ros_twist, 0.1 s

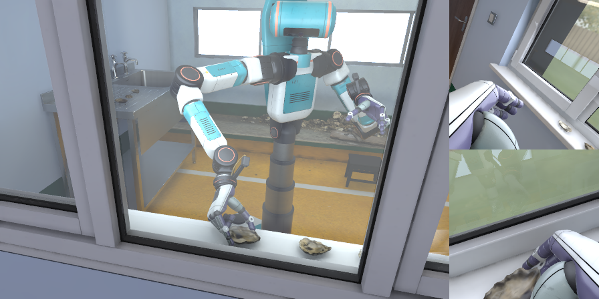R 530 -611 953, 72 21 -66, 22 -97 -6, 38, tips 15 5 122, 15 82 123, 7 32 70, -8 29 65, -17 31 56. L 435 -41 1128, 28 -87 -40, -95 -31 -1, 93, tips 15 10 122, 21 -103 119, 4 -105 123, -13 -106 119, -28 -101 98. Camera 1102 -1013 1503, -78 48 -41, 52 85 1

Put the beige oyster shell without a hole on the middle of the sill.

right_twist: {linear: {x: -0.002, y: 0.002, z: -0.011}, angular: {x: 0.00, y: 0.00, z: 0.00}}
right_gripper: {position: 0.023}
right_thumb: {thumb_x: 0.000, thumb_y: 0.000, thumb_z: 0.000}
right_index: {index_x: 0.000, index_y: 0.000, index_z: 0.000}
right_middle: {middle_x: 0.000, middle_y: 0.000, middle_z: 0.000}
right_ring: {ring_x: 0.000, ring_y: 0.000, ring_z: 0.000}
right_little: {little_x: 0.000, little_y: 0.000, little_z: 0.000}
left_twist: {linear: {x: -0.008, y: 0.003, z: 0.001}, angular: {x: 0.00, y: 0.00, z: 0.00}}
left_gripper: {position: 0.093}
left_thumb: {thumb_x: 0.000, thumb_y: 0.000, thumb_z: 0.000}
left_index: {index_x: 0.000, index_y: 0.000, index_z: 0.000}
left_middle: {middle_x: 0.000, middle_y: 0.000, middle_z: 0.000}
left_ring: {ring_x: 0.000, ring_y: 0.000, ring_z: 0.000}
left_little: {little_x: 0.000, little_y: 0.000, little_z: 0.000}
